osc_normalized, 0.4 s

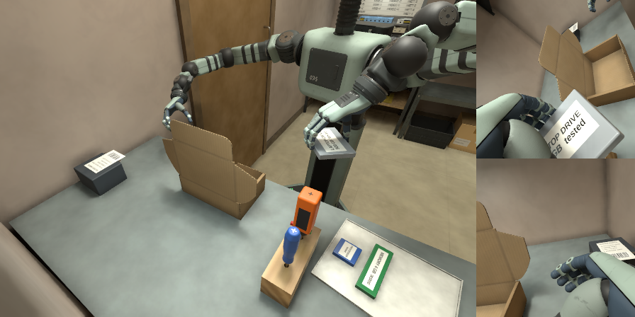R 588 -268 967, 6 86 -50, 100 -7 0, 60, tips 12 3 105, 18 75 106, 4 75 105, -11 76 102. L 484 245 1095, 1 0 -100, -81 58 -1, 73, tips 12 5 104, 18 -81 105, 3 -81 105, -10 -82 102. Base. Camera 927 461 1391, -51 -61 -61, -76 65 -2

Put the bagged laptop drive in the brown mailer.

[0.002, -0.003, -0.002, 0.000, 0.000, 0.000, -0.49, 0.000, 0.000, 0.000, 0.000, 0.000, 0.000, 0.000, 0.000, 0.000, 0.000, 0.000, 0.000, 0.220, -0.605, -0.331, 0.005, -0.007, -0.337, -0.45, 0.000, 0.000, 0.000, 0.000, 0.000, 0.000, 0.000, 0.000, 0.000, 0.000, 0.000, 0.000, 0.000, 0.000, 0.000]
